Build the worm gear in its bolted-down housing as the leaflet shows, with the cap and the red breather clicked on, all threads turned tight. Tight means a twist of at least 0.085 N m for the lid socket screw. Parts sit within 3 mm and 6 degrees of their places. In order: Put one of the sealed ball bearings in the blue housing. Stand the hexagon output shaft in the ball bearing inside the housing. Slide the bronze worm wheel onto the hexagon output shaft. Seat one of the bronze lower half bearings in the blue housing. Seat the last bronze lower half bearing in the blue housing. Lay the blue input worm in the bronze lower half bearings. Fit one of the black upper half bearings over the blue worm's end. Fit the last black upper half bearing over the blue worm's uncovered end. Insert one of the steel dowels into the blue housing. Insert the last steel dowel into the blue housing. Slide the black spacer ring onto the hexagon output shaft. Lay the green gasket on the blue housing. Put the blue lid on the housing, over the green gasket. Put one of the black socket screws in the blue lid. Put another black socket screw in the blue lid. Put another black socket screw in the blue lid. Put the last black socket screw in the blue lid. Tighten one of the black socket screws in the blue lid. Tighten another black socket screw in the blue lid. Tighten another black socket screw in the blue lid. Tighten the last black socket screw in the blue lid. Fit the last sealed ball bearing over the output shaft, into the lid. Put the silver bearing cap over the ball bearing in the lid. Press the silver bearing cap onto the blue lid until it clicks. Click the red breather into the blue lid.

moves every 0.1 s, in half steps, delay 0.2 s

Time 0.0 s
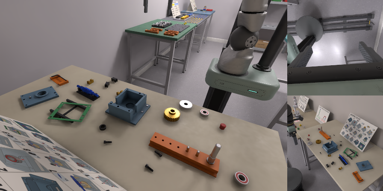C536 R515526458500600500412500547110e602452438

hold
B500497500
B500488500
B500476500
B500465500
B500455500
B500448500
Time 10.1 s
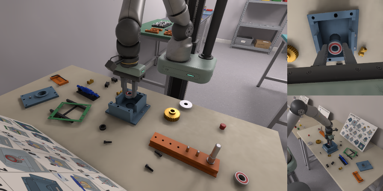C536 R487588373500600500412500548034e506470439

R500530500
R501538503
R501542503e482520484
R500538500e482520486
R500526500
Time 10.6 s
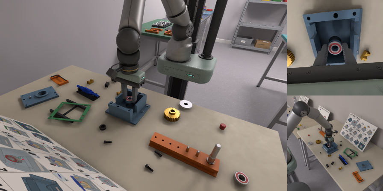C536 R487596373500600500412500548034e503472436

R500516500
R500512500
R500508500
R500504500
hold
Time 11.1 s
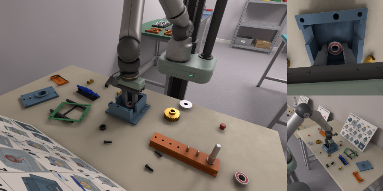C536 R487602373500600500412500548034e500476433

hold
R500500500500500500510
R500500500500500500507
hold
hold
hold
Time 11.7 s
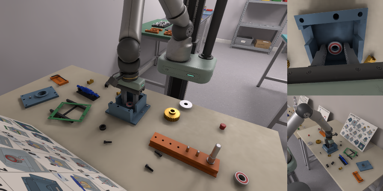C536 R487602373500600500412500548041e500476433

hold
R500488500
R500470500
R500444500
R504426495
R525424475
R550434449
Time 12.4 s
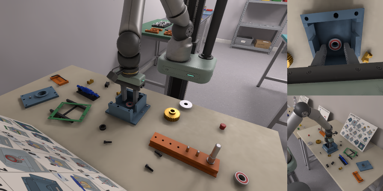C536 R487595373500600500412500548041e503473436

R571456431
R583474420502500501497e521510454
R587482415
R585482414
R587480413498498499500
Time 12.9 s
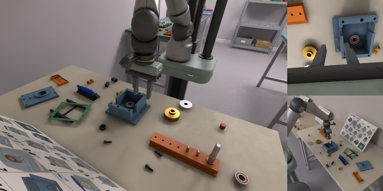C536 R502580359499600500412499548041e511469432

R587480415498498499497
R587480415
R585480414
R585482414e534544435
R584482416500500500497
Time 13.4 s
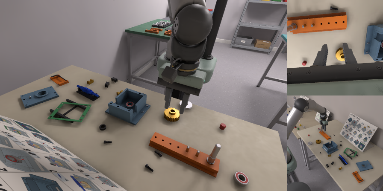C536 R527574335499600500412499547035e520476415

R575490424
R564502439498500499500
R537518464
R513526485
R501522496
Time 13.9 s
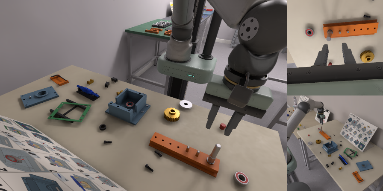C536 R549571312500600500412500547032e532490397

R500516500
hold
hold
hold
hold
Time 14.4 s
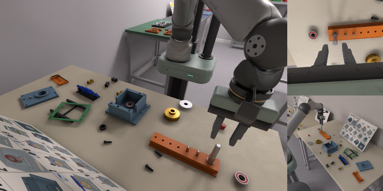C536 R550576311500600500412500547032e532491396

R502508501
R502518501
R502528501
R501536503
R501538503
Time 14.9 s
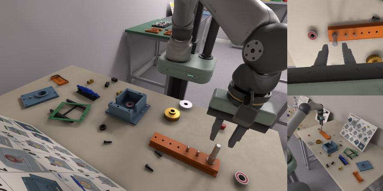C536 R550579311500600500412500547032e532492395

R500536500
R500528500
R500518500
R500510500
hold
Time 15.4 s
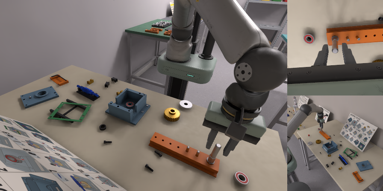C536 R550587312500600500412500547032e532495394

hold
R500500500500500500468
hold
hold
hold
